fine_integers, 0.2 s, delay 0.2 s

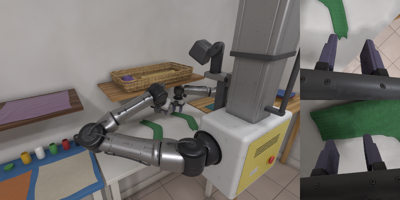R 602 -179 56, 2 1 -100, -89 -46 -2, 43. L 372 125 252, 42 -42 -80, -81 -58 -12, 41. Base. Camera -268 561 664, 79 -45 -41, -51 -86 -4
60247,-17857,5552,-26661,16257,-125,4278,37248,12507,25191,24839,-13364,8915,4106,0,0,0

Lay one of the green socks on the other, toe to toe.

63114,-18395,5335,-26685,16604,-22,4278,37773,9629,17871,23242,-17359,7650,4106,-3,-5,-1
